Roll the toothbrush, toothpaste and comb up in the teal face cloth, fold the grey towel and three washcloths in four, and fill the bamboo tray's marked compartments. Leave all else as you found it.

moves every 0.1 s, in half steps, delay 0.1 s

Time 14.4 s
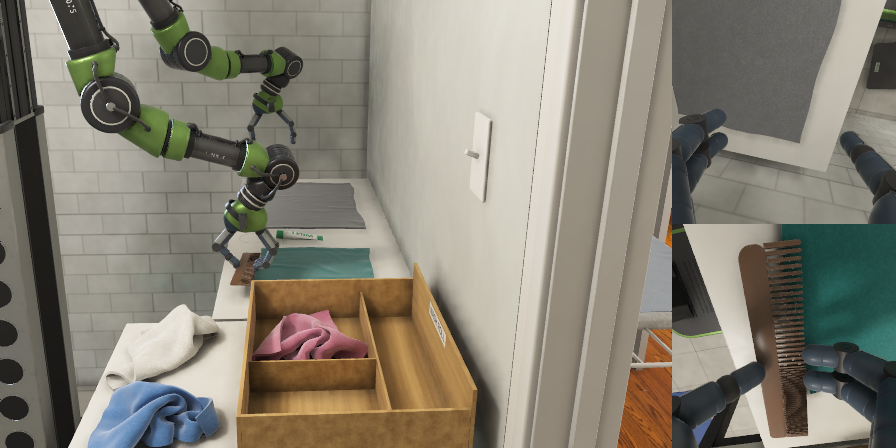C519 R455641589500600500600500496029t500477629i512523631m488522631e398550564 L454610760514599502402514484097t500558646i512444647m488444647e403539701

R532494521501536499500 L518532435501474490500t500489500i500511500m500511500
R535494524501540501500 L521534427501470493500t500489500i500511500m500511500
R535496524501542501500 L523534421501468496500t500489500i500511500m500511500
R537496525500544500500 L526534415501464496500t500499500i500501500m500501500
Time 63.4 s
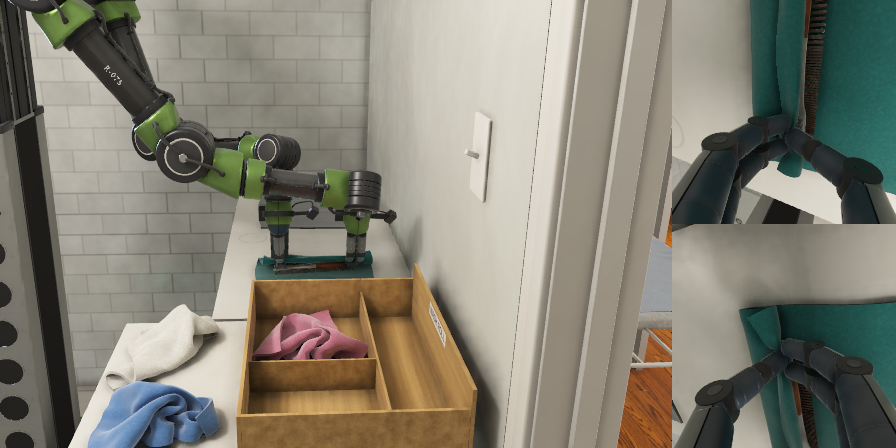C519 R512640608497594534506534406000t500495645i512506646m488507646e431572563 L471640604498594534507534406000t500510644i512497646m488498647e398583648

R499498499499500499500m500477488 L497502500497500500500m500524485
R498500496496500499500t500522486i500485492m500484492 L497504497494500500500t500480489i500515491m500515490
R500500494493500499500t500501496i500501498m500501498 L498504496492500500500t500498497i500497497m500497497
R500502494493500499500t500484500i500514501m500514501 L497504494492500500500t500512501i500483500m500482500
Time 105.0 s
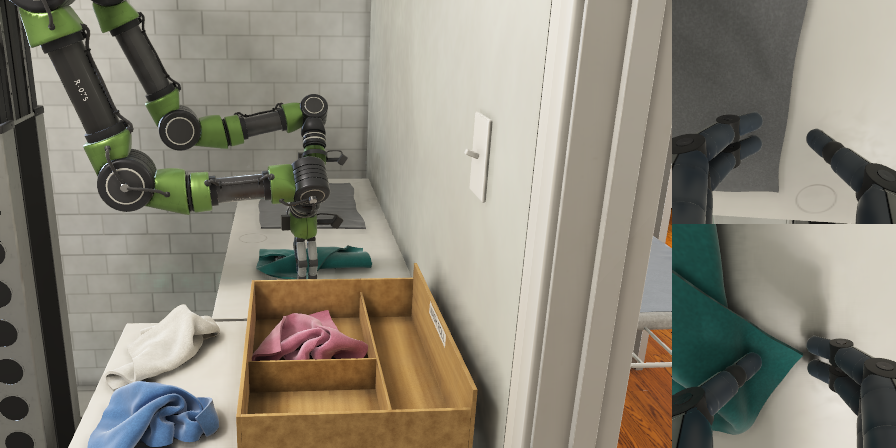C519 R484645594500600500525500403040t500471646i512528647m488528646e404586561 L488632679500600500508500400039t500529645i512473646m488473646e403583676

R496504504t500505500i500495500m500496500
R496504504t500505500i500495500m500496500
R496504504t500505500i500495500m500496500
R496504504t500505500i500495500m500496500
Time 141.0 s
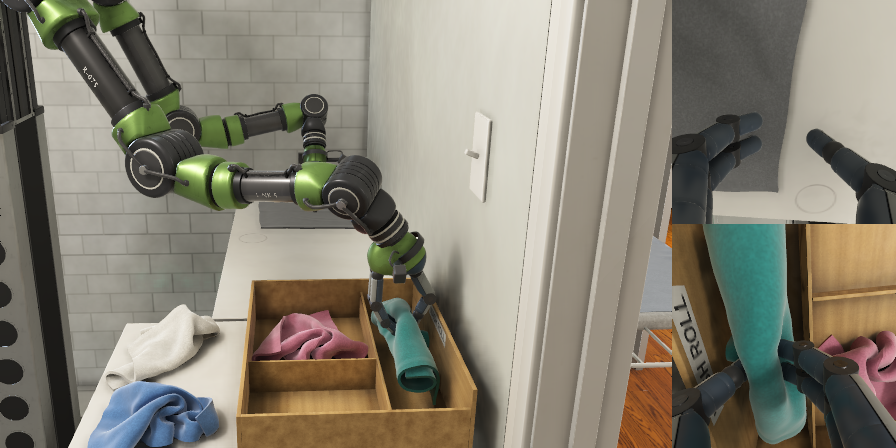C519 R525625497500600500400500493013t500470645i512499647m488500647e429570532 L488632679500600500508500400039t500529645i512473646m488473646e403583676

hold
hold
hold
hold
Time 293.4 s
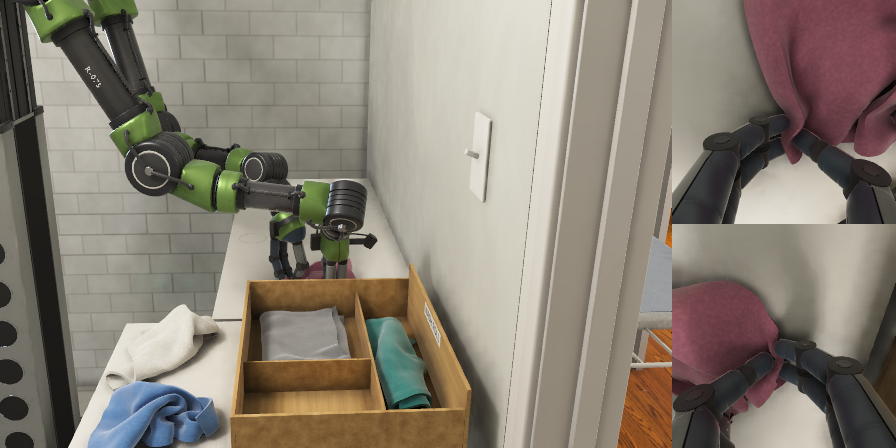C519 R500645569497599513524514404000t500484644i512499645m488500645e422575552 L477645587502600498568497426000t500515644i512497647m488498647e393582649

Li500523486m500523486
hold
Ri500481488
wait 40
R497492500499502499500 L494494503500502500500
R497480500496504499500 L493484505
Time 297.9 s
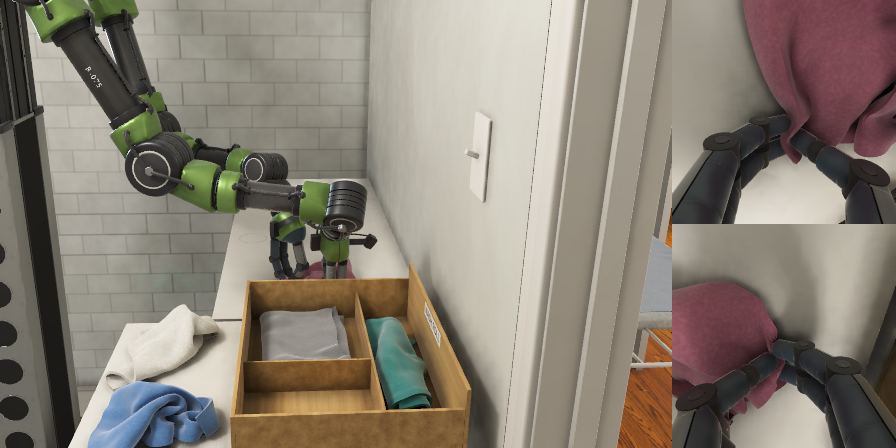C519 R500645569497599513524513404000t500486643i512499645m488500645e422575552 L477646587502600498568497426000t500513643i512498646m488498646e393582649

R496468499496506499500 L495472506500504500500
R497460500496506499500 L495464506
R496460502496506499500 L496462507
R496466502 L493468507499502499500t500473485
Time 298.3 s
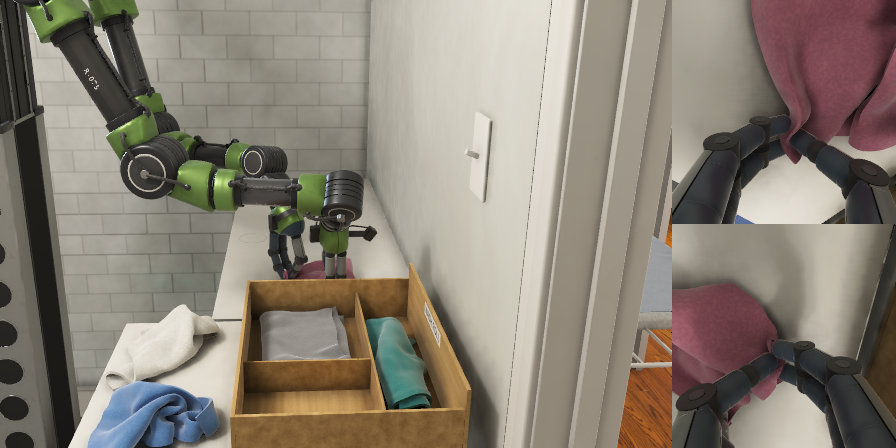C519 R500640569498599511521511403000t500486643i512499645m488500645e419577553 L476641587502600498566497425000t500513643i512498646m488498646e392583650

R496476502497504500500 L495478506
L497490503500502500500
L499496501
hold
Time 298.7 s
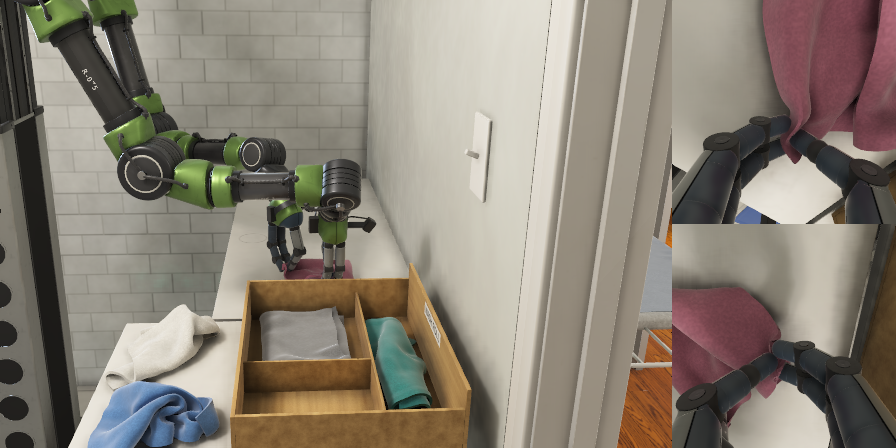C519 R499637569498600509519510402000t500486643i512499645m488500645e418577553 L476638588502600498566497425000t500513643i512498646m488498646e391583651

hold
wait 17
R492484503500506500500 L495484512499504499500
R486468506499512499500 L490468523499508499500
R479452511499518499500 L486452536499512499500
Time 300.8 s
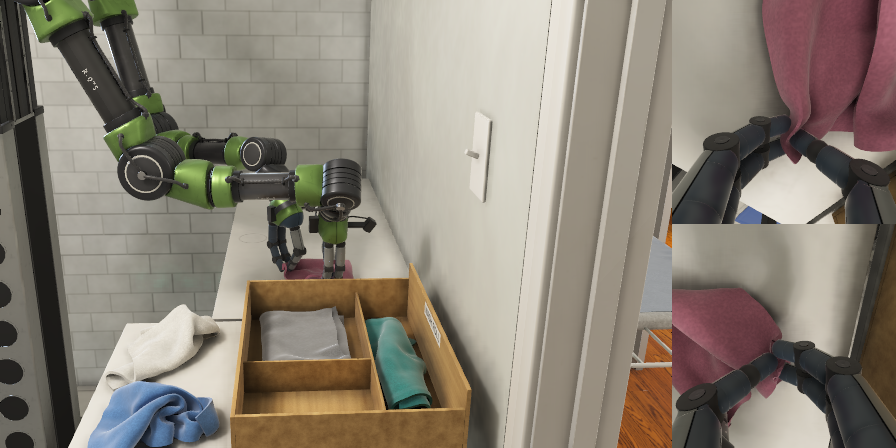C519 R499636569498600509518510402000t500486643i512499645m488500645e417578553 L476637588502600498565497424000t500513643i512498646m488498646e391583651

R474442517496522499500 L482444543500514500500
R470436521497524500500 L483436549500516500500
R466432523497526500500 L480432555500516500500
R462430527497528500500 L477430561500518500500
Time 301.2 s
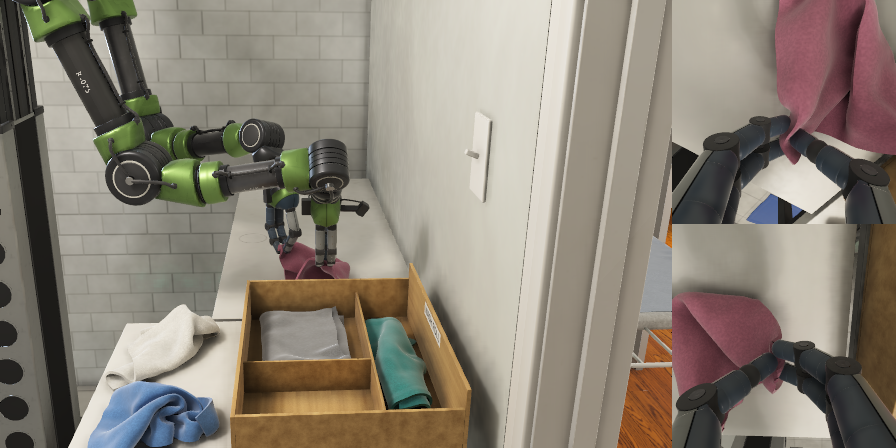C519 R496627571500600508507508401000t500486643i512499645m488500645e411580554 L474629595502600497559496420000t500513643i512498646m488498646e388584655

R455428532497528500500 L476428565500520500500
R449428538499530501500 L474426571501522501500
R445428542499530501500 L472424572501522501500
R443428545500530500500 L471424574501522501500
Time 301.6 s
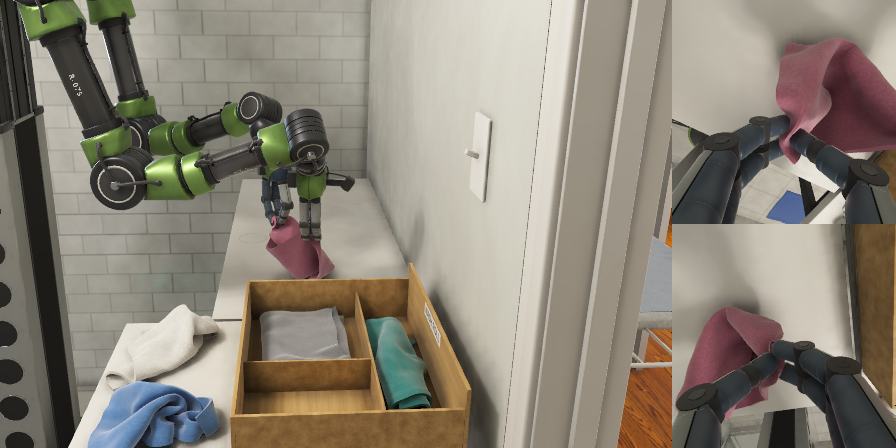C519 R488614577501600506488506401000t500486643i512499645m488500645e401584557 L469615607502600497548496413000t500513643i512498646m488498646e384586659

R439428547500530500500 L472426575500522500500
R437432548499530501500 L474428573500522500500
R439434547499530501500 L472432572501520501500
R440438548499530501500 L474436568501518501500
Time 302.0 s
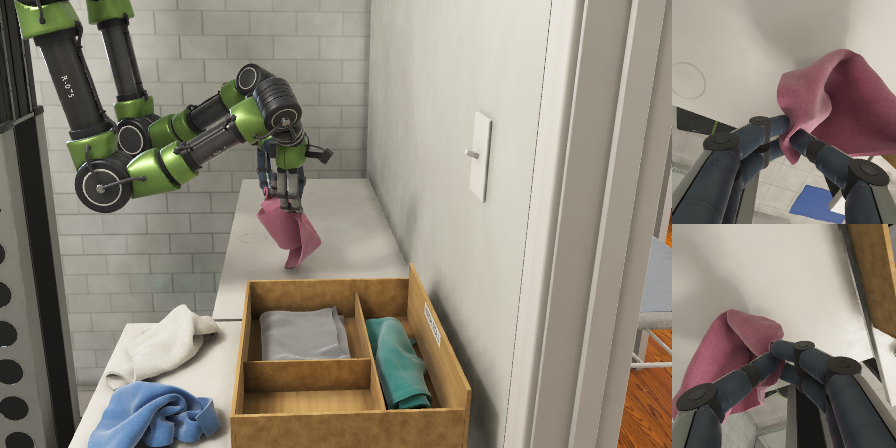C519 R479603584502600505472506404000t500486643i512498644m488500645e395585558 L465604618502600496538495408000t500513643i512498646m488498646e383586662

R441442547499528501500 L476442565501518501500
R443448545499528501500 L477446561501516501500
R445454542499526501500 L480452555501514501500
R449460538500524500500 L481458548501512501500
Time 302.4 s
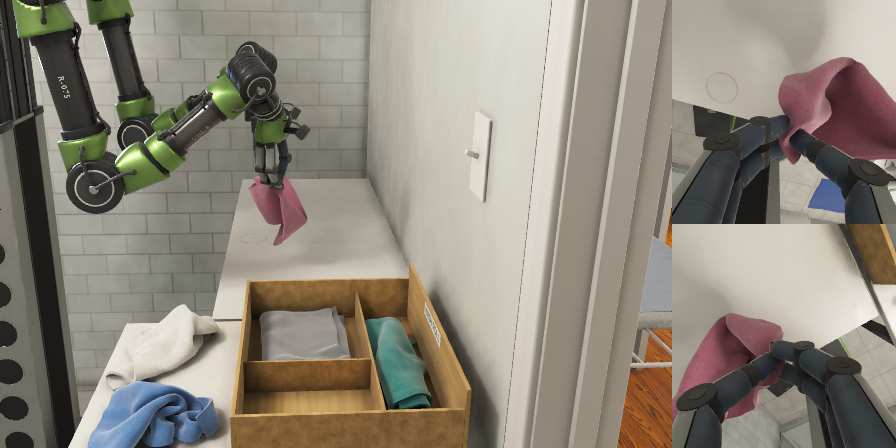C519 R469593591502600504456504410000t500486643i512498644m488500645e390586559 L461594629502600496528496404000t500513643i512498646m488498646e384586663

R458466532500520500500 L483464539501512501500
R471476523 L488476525
R485488511
L496496504
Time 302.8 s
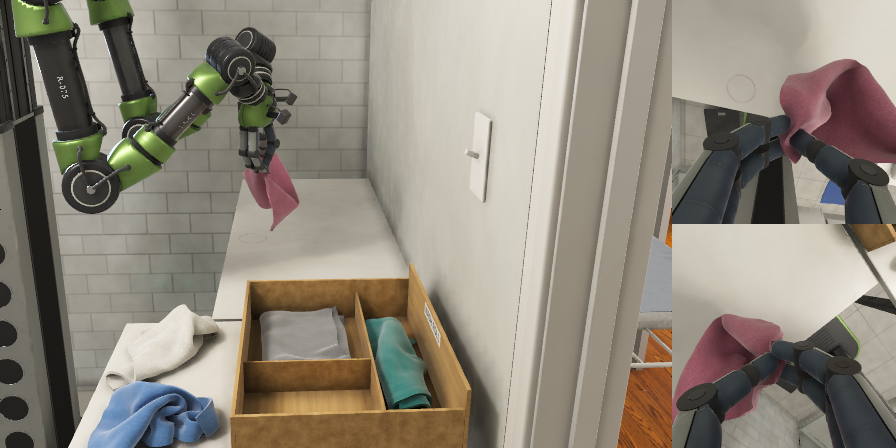C519 R462587597503600503445504416000t500486643i512498644m488500645e387586560 L458587637501600496522496402000t500513643i512498646m488498646e387585664

hold
R497498500500502500500
R497498500
hold
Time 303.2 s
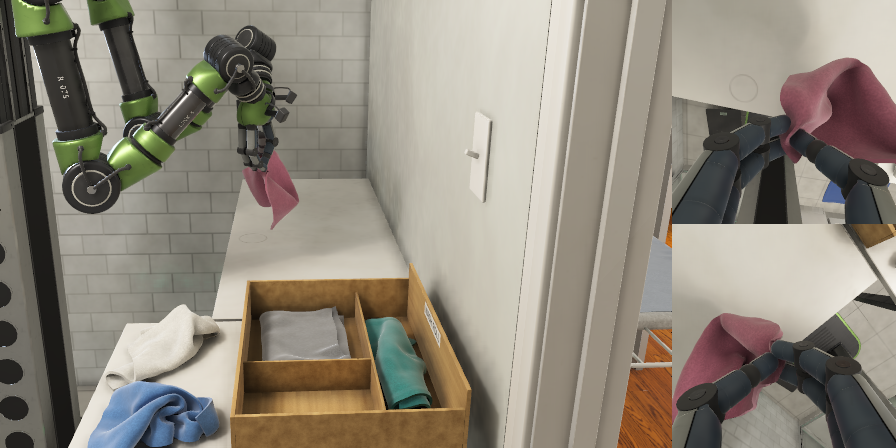C519 R461587598502600503445504417000t500486643i512498644m488500645e387586560 L458587637501600497521497402000t500513643i512498646m488498646e387585664

R497500500500500500500
hold
R499500499
L499500499
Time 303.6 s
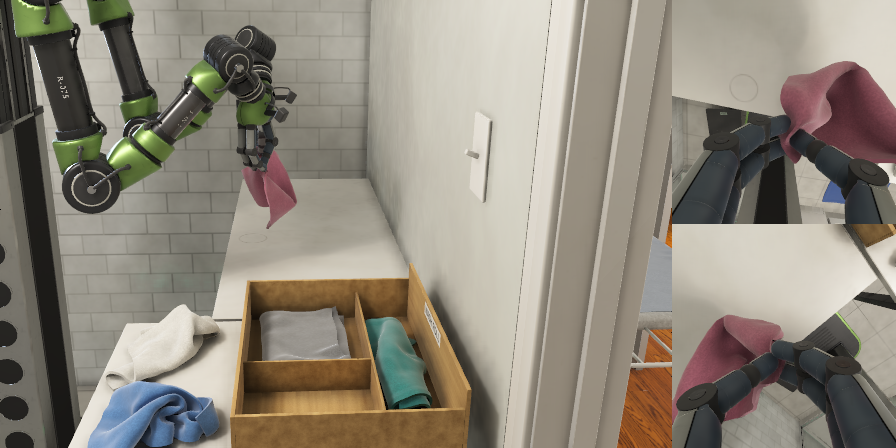C519 R461587598502600503445504417000t500486643i512498644m488500645e387586560 L458587637501600497521497402000t500513643i512498646m488498646e387585664

R499500499
hold
L499498499
hold
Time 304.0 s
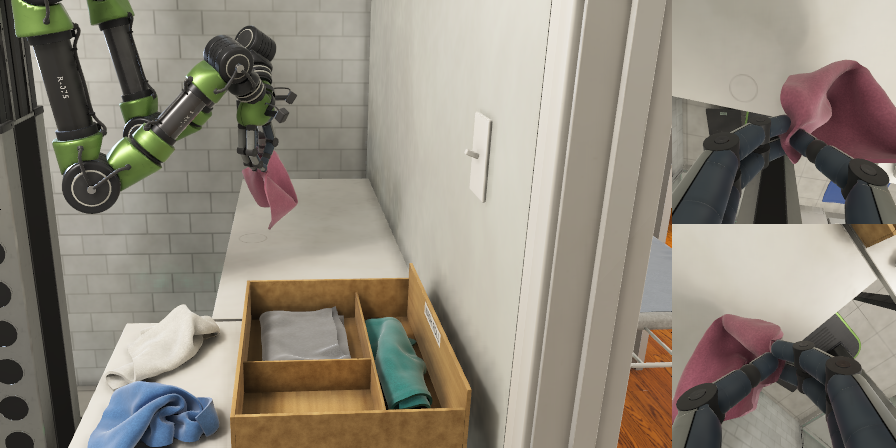C519 R461587597502600503445504417000t500486643i512498644m488500645e387586560 L458587637501600497521497402000t500513643i512498646m488498646e387585664

hold
hold
hold
hold
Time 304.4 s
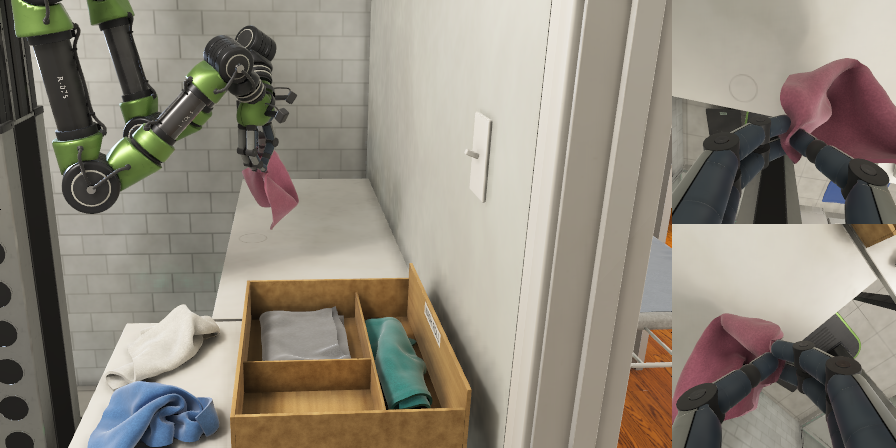C519 R461587597502600503445504417000t500486643i512498644m488500645e387586560 L458587637501600497521497402000t500513643i512498646m488498646e387585664

hold
hold
hold
hold
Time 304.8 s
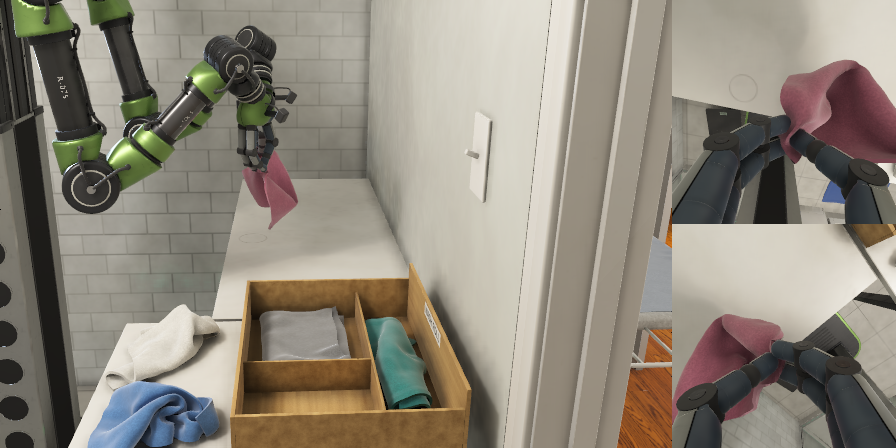C519 R461587597502600503445504417000t500486643i512498644m488500645e387586560 L458587637501600497521497402000t500513643i512498646m488498646e387585664

hold
hold
hold
hold
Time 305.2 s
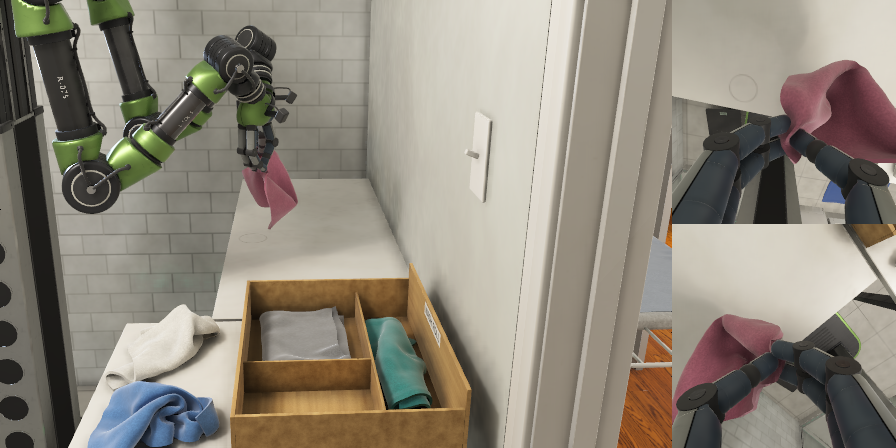C519 R461587597502600503445504417000t500486643i512498644m488500645e387586560 L458587637501600497521497402000t500513643i512498646m488498646e387585664

hold
hold
hold
hold
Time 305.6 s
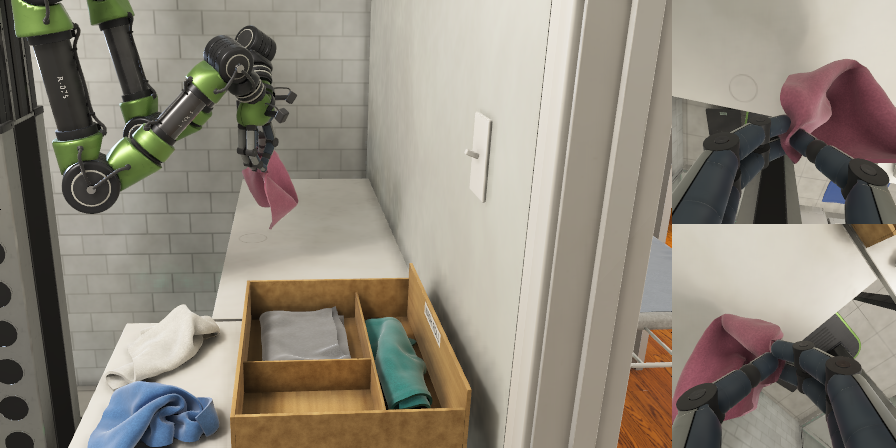C519 R461587597502600503445504417000t500486643i512498644m488500645e387586560 L458587637501600497521497402000t500513643i512498646m488498646e387585664

hold
hold
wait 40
R497498497 L497500503
R497498492 L496500507
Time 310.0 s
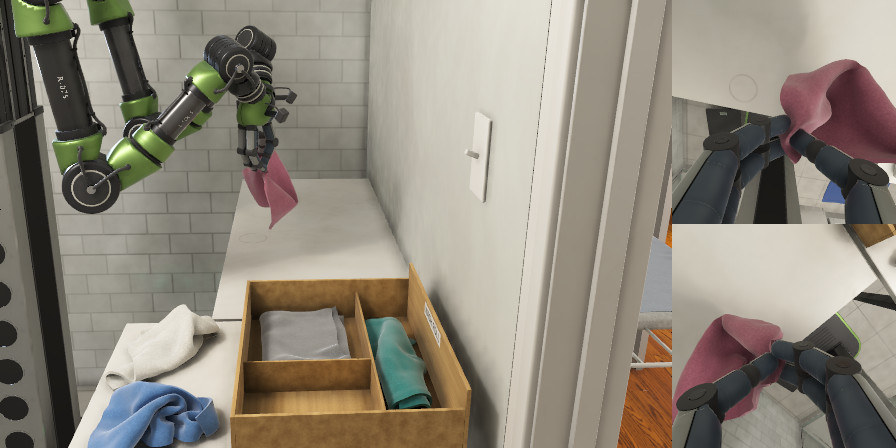C519 R461587597502600503445504417000t500486643i512498644m488500645e387586560 L458587637501600497521497402000t500513643i512498646m488498646e387585664

R497498489500498500500 L496500510
R498498487 L496498510499498499500
R499498489 L498498511
R499500489 L496498513
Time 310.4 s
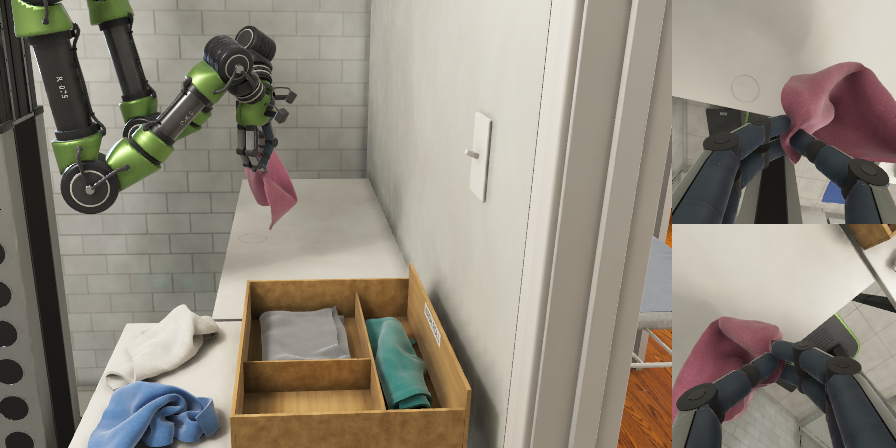C519 R461587596502600503445504416000t500486643i512498644m488500645e386587560 L458587639501600496522496403000t500513643i512498646m488498646e387585665

R499500489 L496498513
R498500487500498500500 L496498513500498500500
R498498487 L496498513
R498498487 L498500511
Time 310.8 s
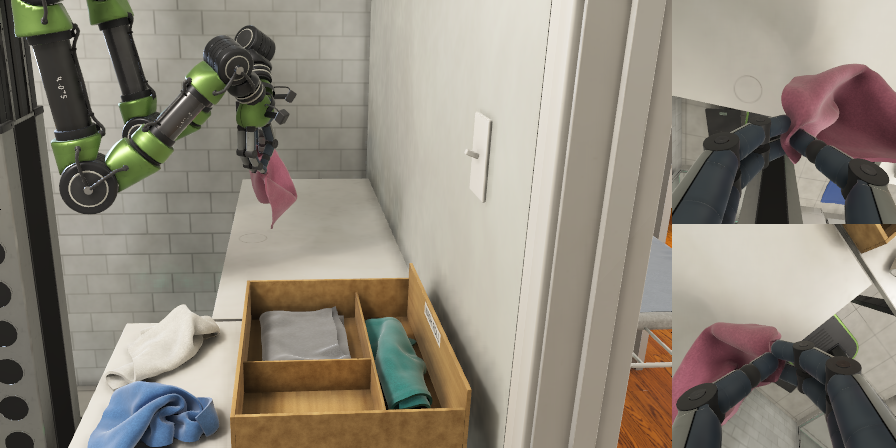C519 R461587594502600503446504416000t500486643i512498644m488500645e386587559 L458587641501600496523496403000t500513643i512498646m488498646e386585665

R499498489 L498500511
R498498490500498500500 L498498511
R498498490 L496498513500498500500
R498498487 L496498513
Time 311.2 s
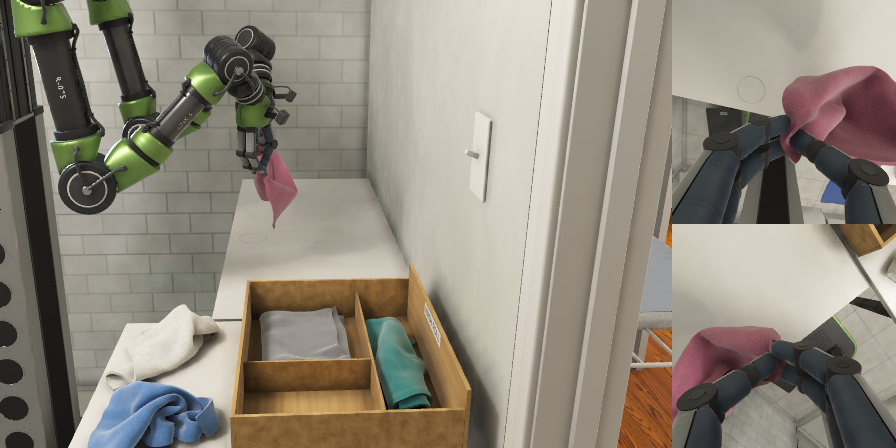C519 R461587592502600503447504416000t500486643i512498644m488500645e386587559 L458587643501600496523496403000t500513643i512498646m488498646e386586666

R498498487 L495500512
R498498487499498501500 L496498510
L498498509501498499500
R498500496
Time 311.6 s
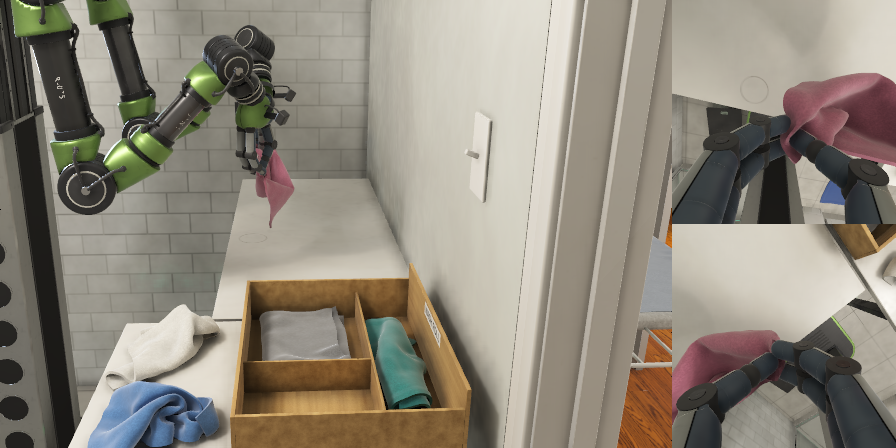C519 R461587590502600503447503415000t500486643i512498644m488500645e386587559 L457587645501600496524496403000t500513643i512498646m488498646e385586666

hold
hold
hold
hold
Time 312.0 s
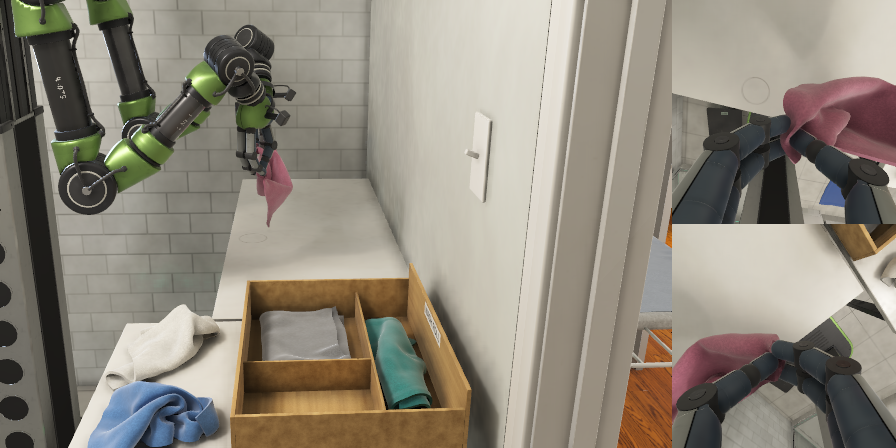C519 R462587590501600503448503415000t500486643i512498644m488500645e387587559 L458587645501600496525496403000t500512643i512498646m488498646e385586666

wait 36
R516498509 L512500508
R534498520 L528500517
R550498529 L544498526
R557500533501500499500 L552500529
R563500535 L557498530
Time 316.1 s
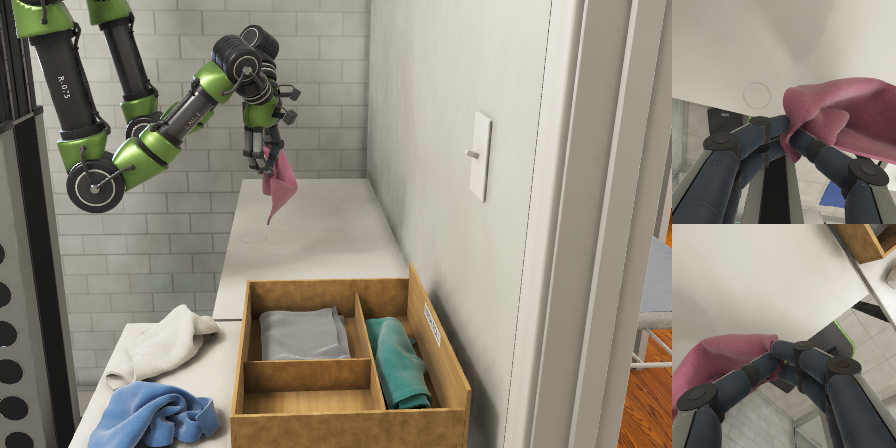C519 R466587592501600503448503415000t500486643i512498644m488500645e391586560 L461587648501600496525496403000t500512643i512498646m488498646e388585667

R568500538 L558500531501500501500
R571498540 L561498531
R576498539 L565500532
R580500537 L569500531
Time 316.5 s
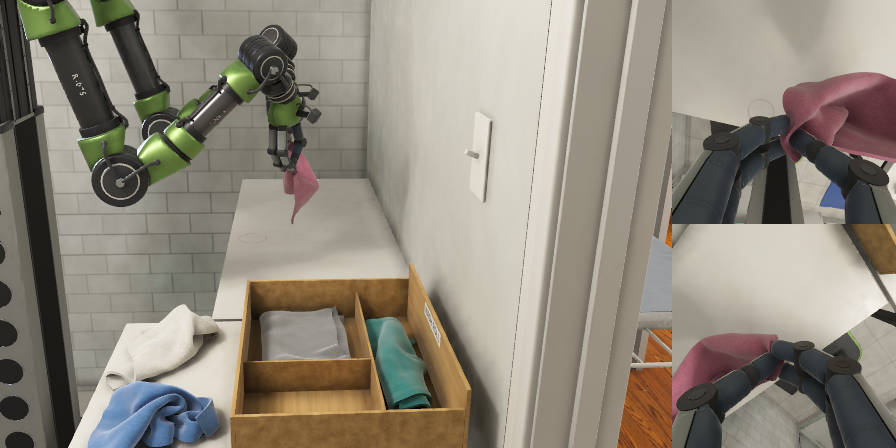C519 R478587599501600503448503415000t500486643i512498644m488500645e401583564 L472587653500600497525497403000t500512643i512498646m488498646e397583668

R584502538 L572504530500498500500
R592512538 L581512530
R598524538500498497500 L584526530
R592544532500496497500 L579544526500498497500
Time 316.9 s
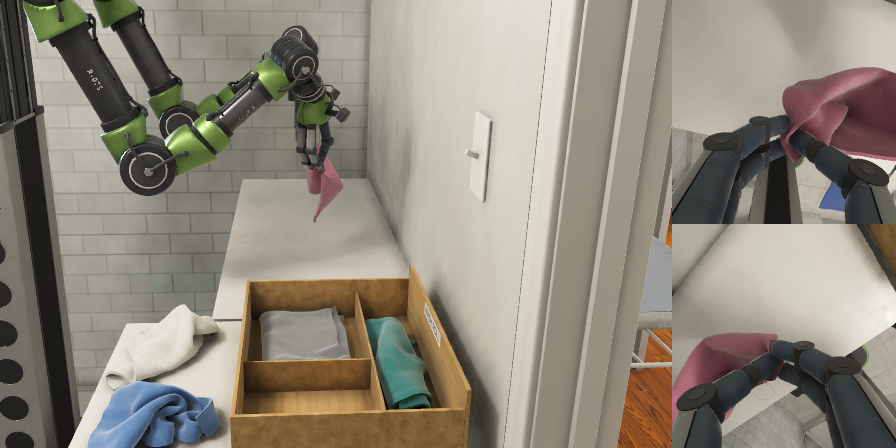C519 R493588606501600503448503415000t500486643i512498644m488500645e413579568 L485588658500600497526497403000t500512643i512498646m488498646e407579670

R576560526500492497500 L562560518500496497500
R540578504501486499500 L527576497500494497500
R506586481501478499500 L490586475501492499500
R481580458501472499500 L458580451501488499500
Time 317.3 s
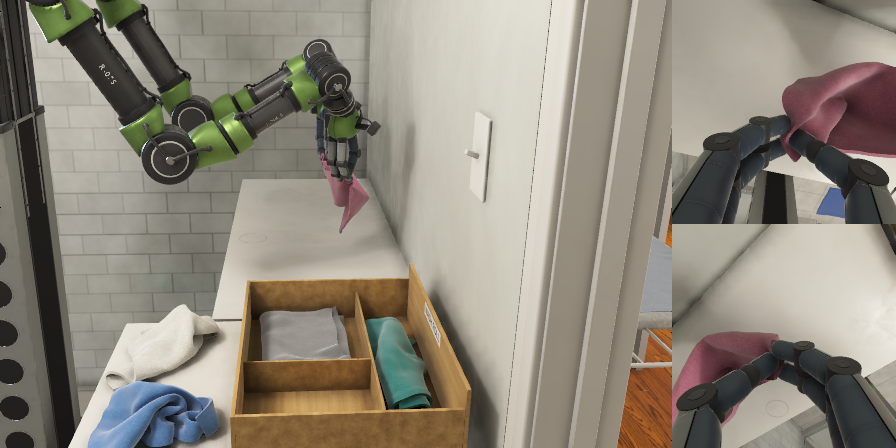C519 R507597610501600502451503413000t500486643i512498644m488500645e420575570 L496598662500600496528496404000t500512643i512498646m488498646e412576672

R471566446501470499500 L440564438501486499500
R470550438501470499500 L431548427500484497500
R471540433501472499500 L427538420500482497500
R473534429500472500500 L425534413499480499500
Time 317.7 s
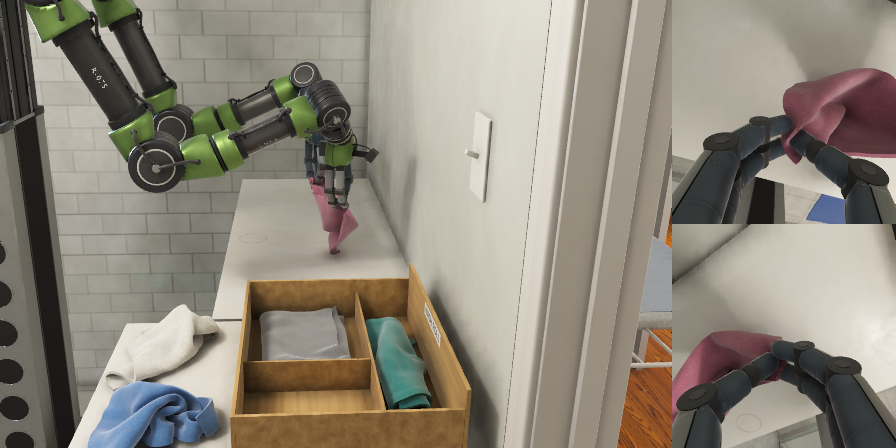C519 R503610602501600503467504406000t500487643i512498644m488500645e415578566 L488610653501600497535497406000t500512643i512498646m488498646e400582668

R474532428500474500500 L424532412500480500500
R474536430500474500500 L428536416500480500500
R474538436500474500500i500481488 L434540418500480500500
R477544442500474500500 L441544422499482499500
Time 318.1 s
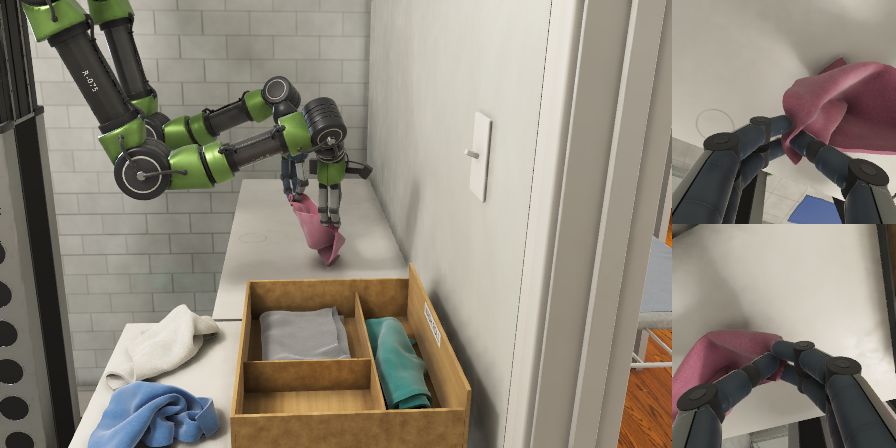C519 R499616590501600504482504402000t500487643i512499645m488500645e411580561 L476616638501600497546497411000t500512643i512498646m488498646e385586665

R479548446499476501500 L447548425499482499500
R481550450499478501500 L450550430499484499500
R481550453499480501500 L453552433500484500500
R482550457500480500500 L456550438500486500500
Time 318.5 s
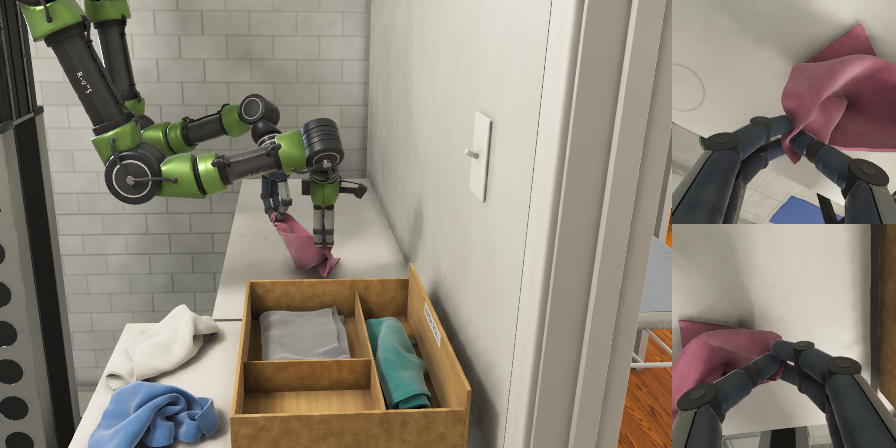C519 R496624581500600504497504400000t500487642i512498645m488500645e409581558 L467624624502600497555497417000t500512643i512498646m488498646e375587665

R484548461500482500500 L460550442500486500500
R484548467500482500500 L462546449497486500500
R484544470500484500500 L465546455497488500500
R485542475499486499500m500479487 L470542462499488499500
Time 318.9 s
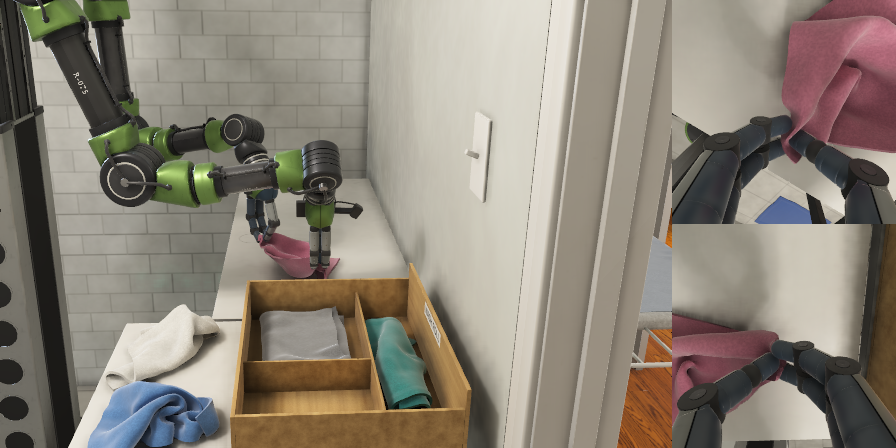C519 R493633574500600504508504400000t500487642i512498644m488500645e408581556 L460633614502600498562497422000t500512643i512498646m488498646e370587666

R488536481499488499500 L474536466499490499500
R491524486i500486491 L482524478
R495512493 L488512489
hold
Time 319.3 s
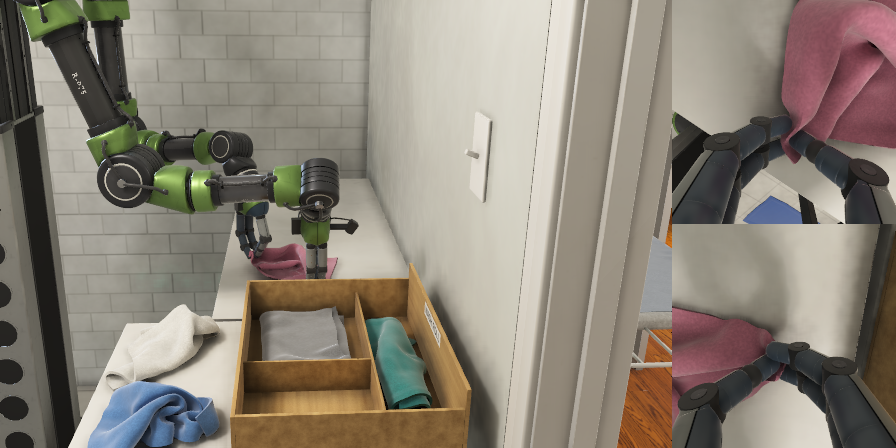C519 R491639570500600504515504401000t500488642i512494642m488500645e408582555 L456639608502600497567496426000t500512643i512498646m488498646e368587666

L497500500
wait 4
R499496501
hold
hold
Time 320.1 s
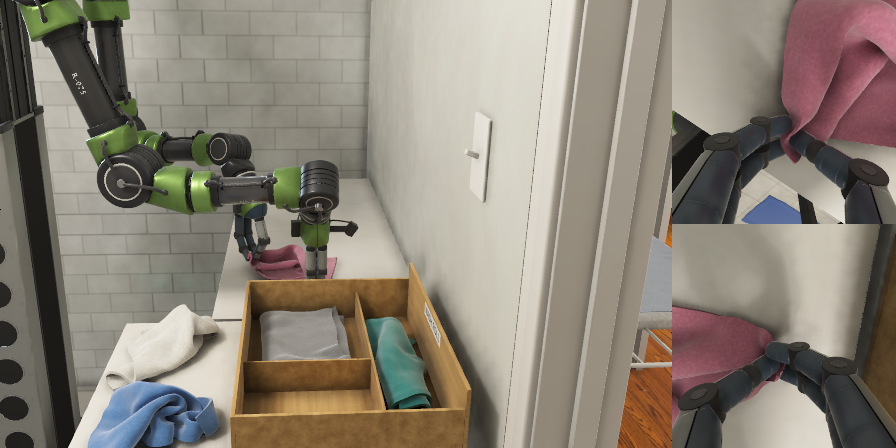C519 R491640569500600504516503401000t500488642i512494642m488500645e408582555 L456640608502600497567496426000t500512643i512498646m488498646e368587667

hold
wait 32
R497500500t500521489i500490493m500483490 L499502501t500477488i500518489m500519488
R499502501t500507497i500507500m500500497 Lt500492496i500501496m500502496
R499506501t500490502i500525504m500520501 L499506501t500509501i500481500m500482500
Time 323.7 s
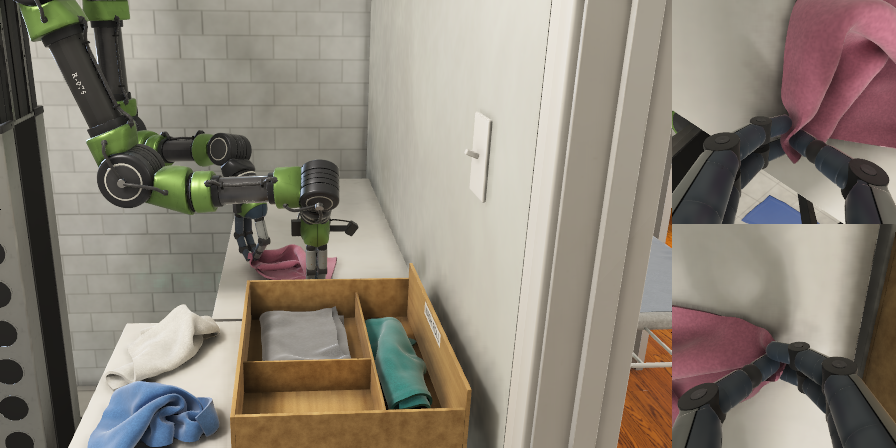C519 R491640570500600504516504401000t500488642i512494642m488500645e408582555 L456640608502600497567496426000t500512643i512498646m488498646e368587667

R499506501t500483503i500531504m500526501 L500506500t500516503i500476501m500476501
R497508500t500480503i500530503m500526501 L500508500501498501500t500519504i500476501m500476501
R497508500t500490502i500516501m500514501 L500506500t500511502i500487501m500486501
R497506500501498501500i500506501m500505501 L499506501t500503500i500496500m500495500
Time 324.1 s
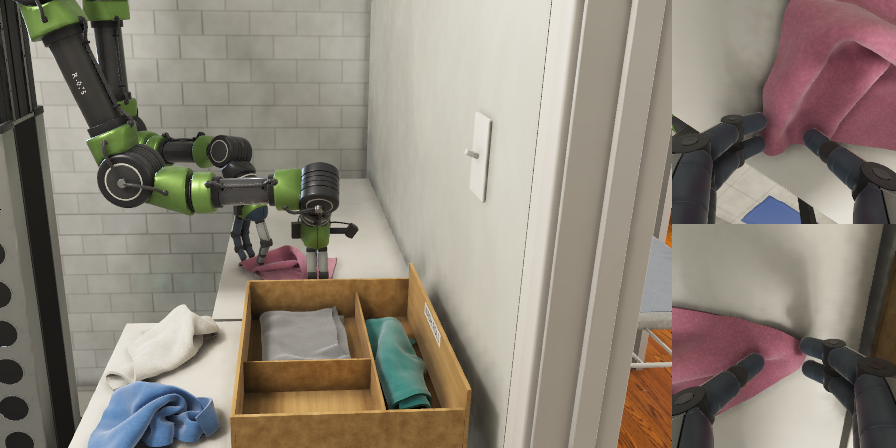C519 R491641570500600504516503401037t500472645i512525646m488526646e408582555 L456641608502600497567497426037t500528646i512474647m488474647e368587666

R499504501 L497506500
R499502501t500501500i500499500m500499500 Lm500501500
hold
hold
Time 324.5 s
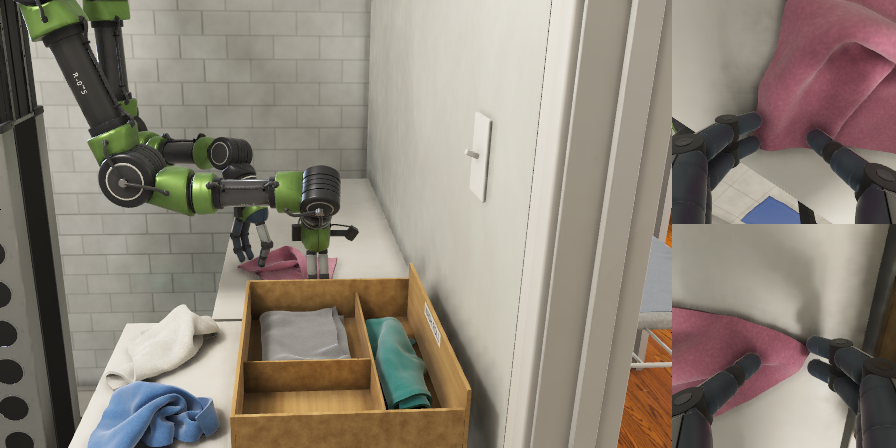C519 R491642570499600504517504401040t500471646i512528647m488528647e408581555 L456642608502600498567497426040t500529645i512472647m488472647e369587666

hold
R497496500 L497484503501502499500
R499492499 L497468503501504499500
R499490499497500500500 L497456506499508499500
R499488499 L497452506499510499500
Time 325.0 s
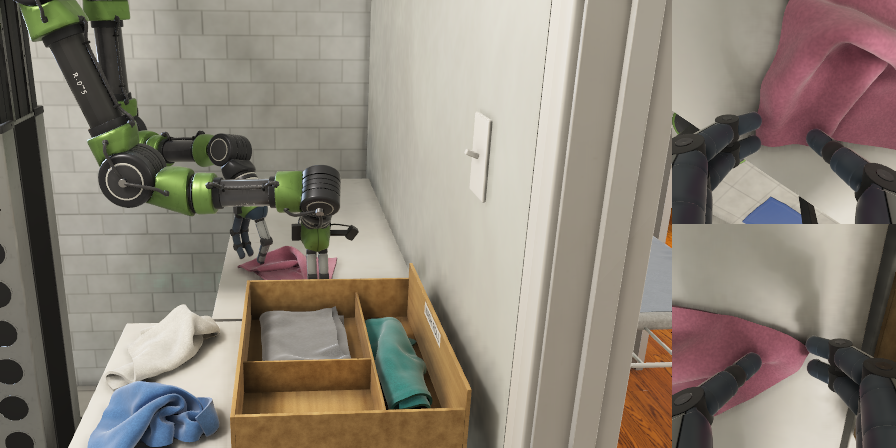C519 R491642570499600504517504401039t500471646i512528647m488528647e408581555 L456639608502600498566497425039t500529645i512472647m488472647e368587666

R499488499 L499458510499514499500
R499486499500498500500 L502466510500516500500
R497486497 L511474515500522500500
R497486497500498500500 L521480519500526500500
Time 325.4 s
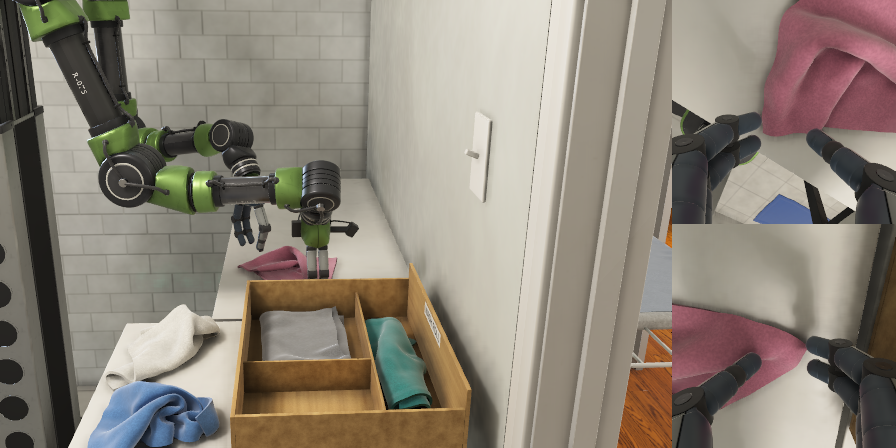C519 R491640569499600503517503402039t500471646i512528647m488528647e408581555 L456633609502600497560496420039t500529645i512472647m488472647e368587666

R497486497499498499500 L534482525500532500500
R499488499499496499500 L545484528500536500500
R499488499 L557484530500540500500
R500488497500496500500 L564488531500544500500
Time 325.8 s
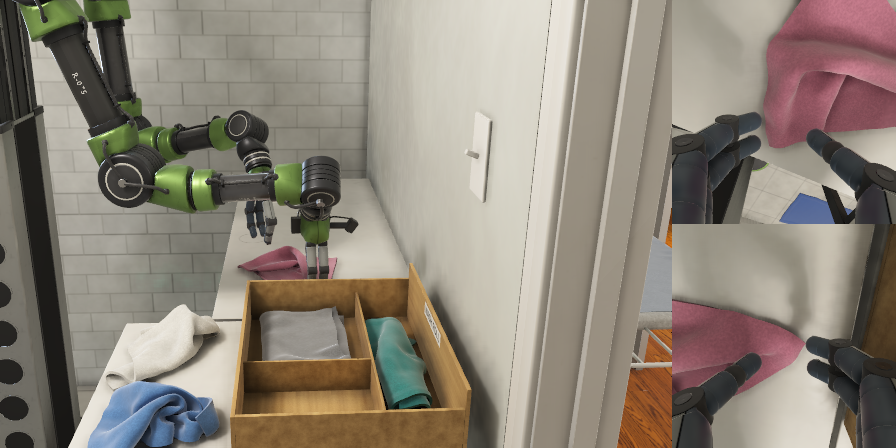C519 R491638569499600503519503402039t500471646i512528647m488528647e408581555 L462630613502600497544496410039t500529645i512472647m488472647e373587664

R500490497500496500500 L566490528500544500500
R499492499500496500500 L566492525500544500500
R499494499500496500500 L563494517500544500500
R497494500500496500500 L560496511500542500500
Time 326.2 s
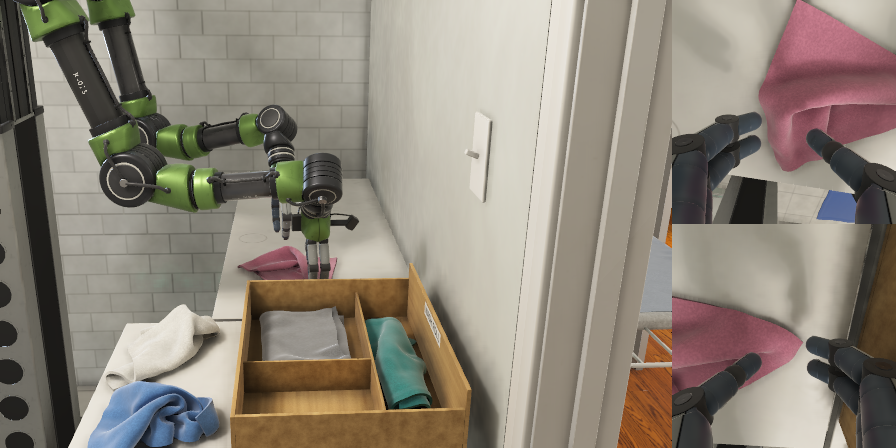C519 R491636568499600503521503402039t500471646i512528647m488528647e409581555 L474629618501600496519496402039t500529645i512472647m488472647e385585661

R499494499500494500500 L556502507500540500500
R499496499500494500500 L554508506500538500500
R499496499500494500500 L553514505500538500500
R497496500500494500500 L553516505500536500500
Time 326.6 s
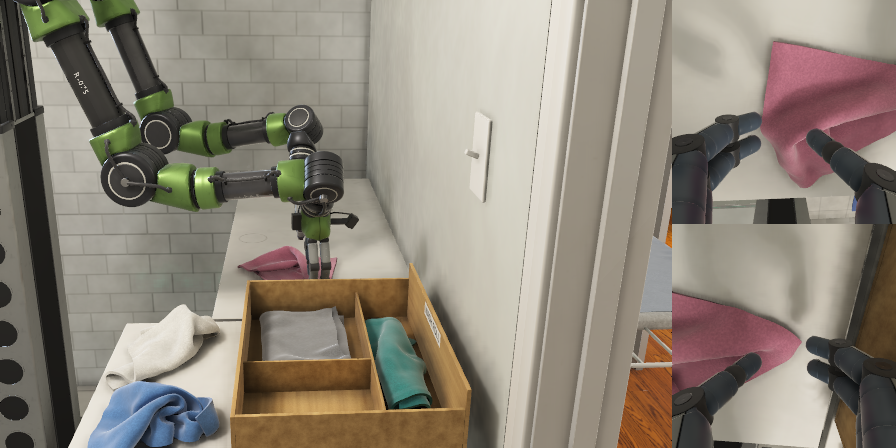C519 R491636568499600503524503403039t500471646i512528647m488528647e409581554 L484629619500600496495496400039t500529645i512472647m488472647e399582659

R497496500500494500500 L548520503500534500500
R497496500500494500500 L545520503500532500500
R497498500500494500500 L543522504500530500500
R497498500500494500500 L541522502499526499500
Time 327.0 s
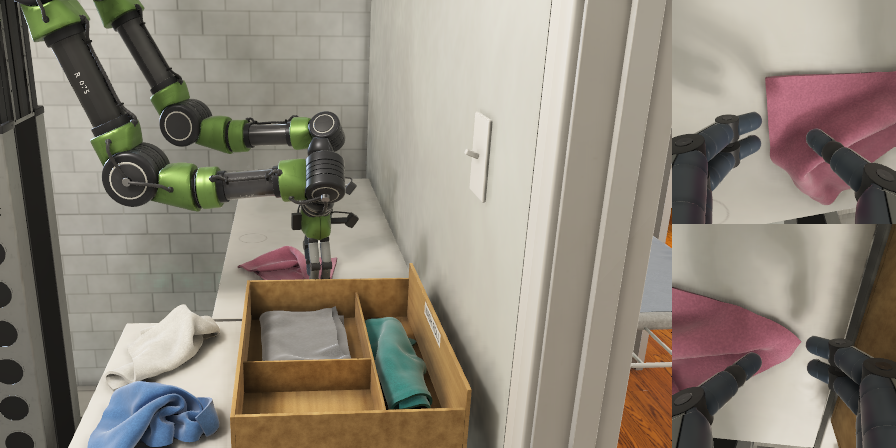C519 R491636568499600503527503404039t500471646i512528647m488528647e410581554 L492633620499600496475496403039t500529645i512472647m488472647e411576657

R499498501500494500500 L537522501500524497500
L530518500500520497500
L518510501500514500500
R497498500500498500500 L507504501
